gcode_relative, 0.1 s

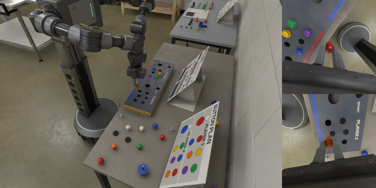R 578 -118 154, 1 -1 -100, 98 18 1, 21. L 487 81 142, 0 0 -100, -90 -44 0, 20. Base. Camera 1007 -854 907, -34 62 -70, 88 47 -1

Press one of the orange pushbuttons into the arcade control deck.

T1 G91 G1 X0.0 Y0.0 Z0.0 A0.0 B0.0 C0.0 S0.3
T2 G91 G1 X0.0 Y0.0 Z0.0 A0.0 B0.0 C0.0 S0.0
M100 (base) 8.7 0.0 0.6
